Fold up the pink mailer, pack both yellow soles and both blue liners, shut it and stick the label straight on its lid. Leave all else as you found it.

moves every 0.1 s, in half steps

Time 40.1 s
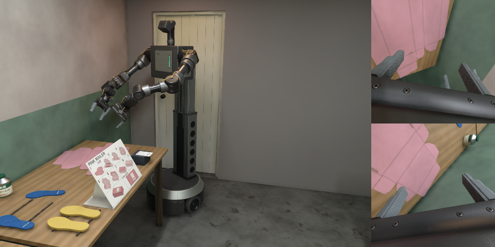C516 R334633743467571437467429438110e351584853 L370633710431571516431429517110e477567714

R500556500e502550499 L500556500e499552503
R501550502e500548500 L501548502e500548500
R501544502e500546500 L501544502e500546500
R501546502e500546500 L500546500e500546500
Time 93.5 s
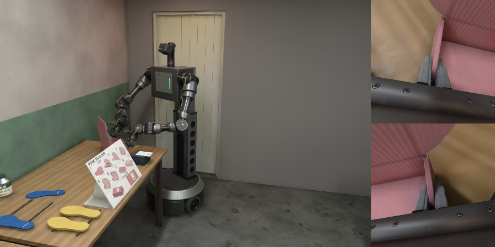C516 R341695767442574466449499586008e357636859 L383693713441574467450499587008e491650745

hold
hold
hold
R500504500499498503504
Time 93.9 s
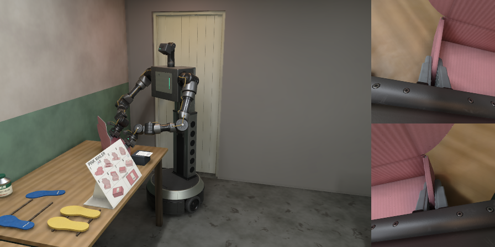C516 R342695767441574466449499586008e357636859 L383693713441574467451499587008e491650744

R500510500499498506500
R500514500500496507500
R498518501
R499524503502498506500
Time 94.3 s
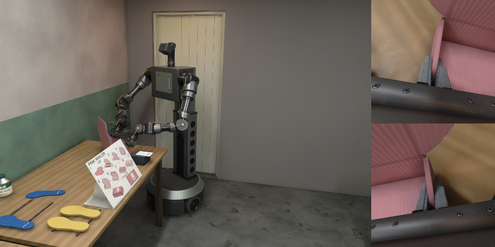C516 R341695767440572466449499586009e356635858 L383693713441574467450500587008e491650744

R498528504503498508500
R498530504
R498530504503498505521
R497530507509498506500
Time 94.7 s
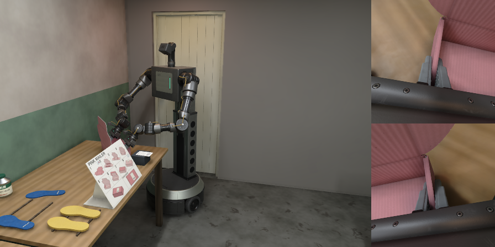C516 R341696767439571465449498586009e356635857 L383693713441574467450500587008e491650744

R496530509514498510500
R494532513520498513500
R492532514520500516500
R493530512514500515500
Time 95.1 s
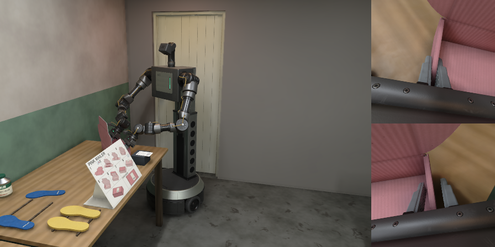C516 R341697768437572472449487585030e358636855 L383693713441574467450500587008e491650745

hold
hold
R503502508
R509474511 L496502498500502500540
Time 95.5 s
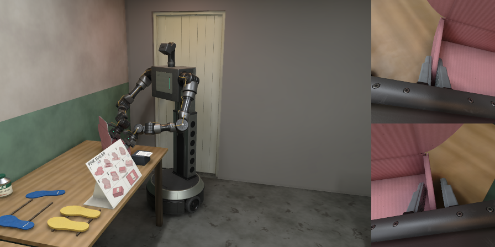C516 R341697768436573475449484584030e359637855 L383693713441574467450500587008e491650745

R515448512 L498502497500500500540
R516428511 L501502497500498500540
R515422509497498507500 L501500502500500500533
R510422508495498508515 L502496503
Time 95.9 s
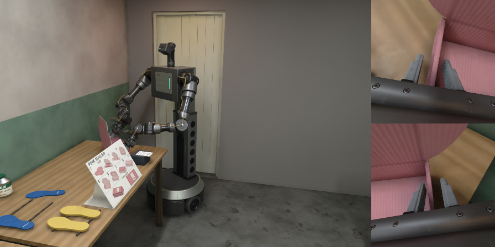C516 R344685771434570474449483584030e357637858 L383693712441574467451500587046e491650744

R500410500491496508500 L509472506
R491396494484494512500 L517444508
R484388489481492515500 L524424508
R480384487479490518500 L527422504500500500531
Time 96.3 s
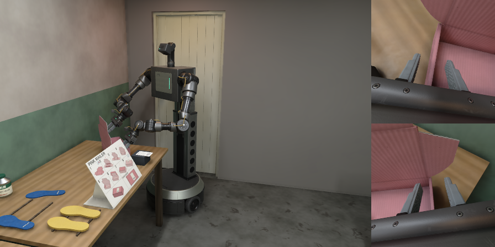C516 R344667770430563466447486583045e352632860 L385685714441574467451500587050e493651745

R479384485477488517500 L530424491
R478384483477488517500 L532428472
R478384483477490517500 L535434454
R479384485477490517500e455426500 L532444446
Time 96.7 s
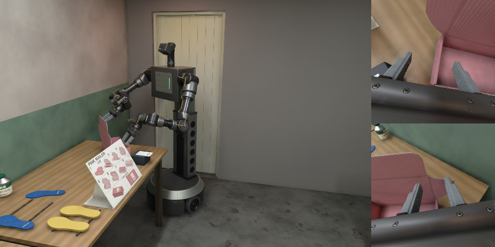C516 R339644767427548452442493581045e342620861 L392671710441574467451500587081e491651746

R480384484477488517500e456420502 L522464460
R479384485477488517500e456410502 L510484482
R481384486477488517500e458400501
R481390488477490517500e464394499
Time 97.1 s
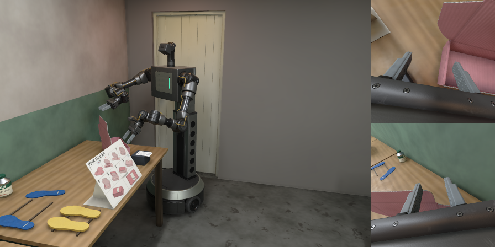C516 R336624765427534441437497577045e334602861 L395666705441574468451499587081e488649744

R488428493e476428503
R495468496493498504500e491468501
Re500496500
hold
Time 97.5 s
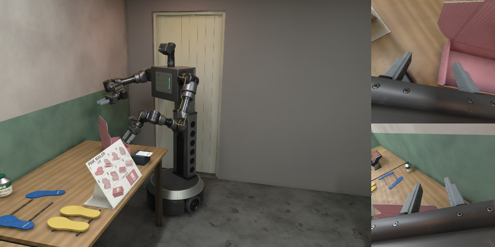C516 R334612763427524436434500575045e331593861 L395666705441574468451500587081e488650744

hold
hold
hold
L501498497497500499500e506496491
L503496493e511492484
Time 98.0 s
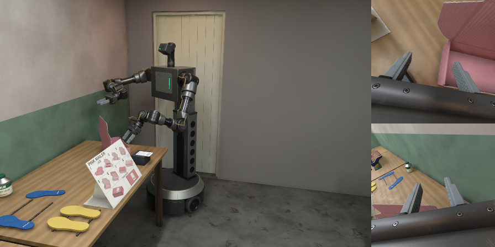C516 R334612763427524436434500575045e331593861 L394666705441574467451500587081e488649744

L504492488494504499500e517486475
L507490481493506500500e523482466
L510490475490506499500e531474456
R500500500 L517490470489508498500e539468446
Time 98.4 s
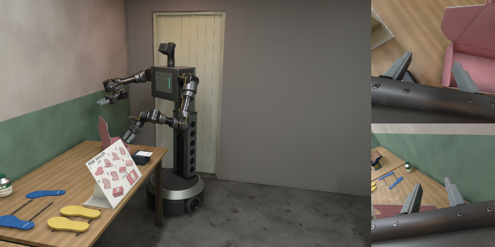C516 R334612763427524436434500575045e331593861 L396665701441573465454504588081e493646738

L522490467488508496500e545460440
L532492461488510496500e554452435
L541496457488510493500e561444433
L555502453490510492500e570434432
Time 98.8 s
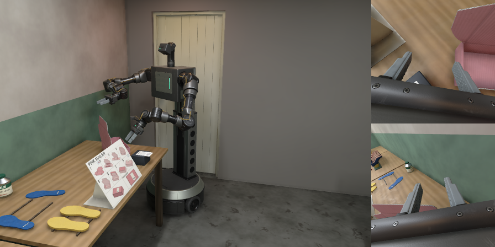C516 R334612763427524436434500575045e331593861 L401663694441572463459513590081e502637726

L569508449491508489500e579424433
L587514443491506486500e585418439
L603516439495504484500e591410445
L624520438498502482500e596404453
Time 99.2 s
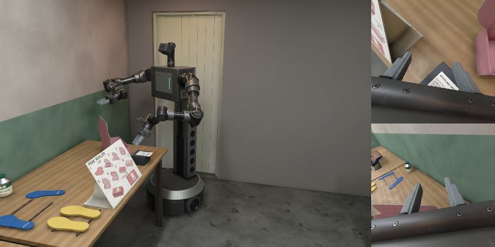C516 R334612763427524436434500575045e331593861 L414665685445574461464521591081e518622714

L643522438503498482500e602398463
L663522439504494481500e606398477
L679520443507490481500e610394490
L695516449510486482500e611394503
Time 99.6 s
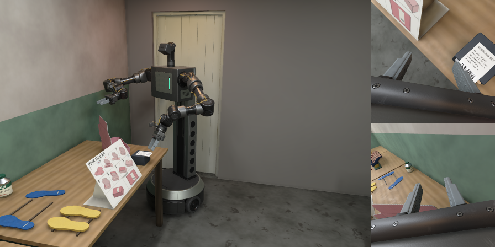C516 R334612763427524436434500575045e331593861 L442669674455580461465524591081e538602709

L706512459514482484500e611398517
L710508473515478486500e606402529
L711504489516474488500e602412542
L707502506517472489500e599420551
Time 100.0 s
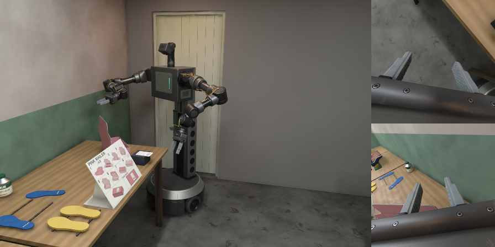C516 R334612763427524436434500575045e331593861 L482671666468588464456520587081e559583714

L700498520517472494500
Re499500498 L689496532518470495500e584432565
L671496541518470498500e575444566
L652496548517472501500e566454567
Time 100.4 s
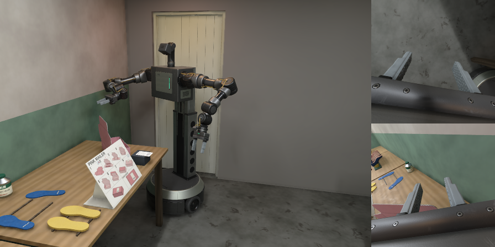C516 R334612763427524436434500575045e331593861 L523671672479593470438511578081e576570727

L636498553515474502500e559458567
L613496554514476503500e546466558
L592498551511478502500e538472552
L570498543508482502500e530480543
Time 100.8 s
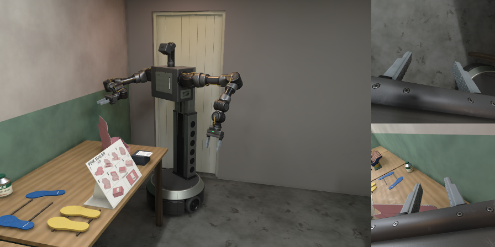C516 R334612763427524436434500575045e331593861 L546670682481595475426503567081e585563738

L553500535507488503500e521486534
Re500498500 L533500522504492502500e515492524
L517500513503496501500
hold
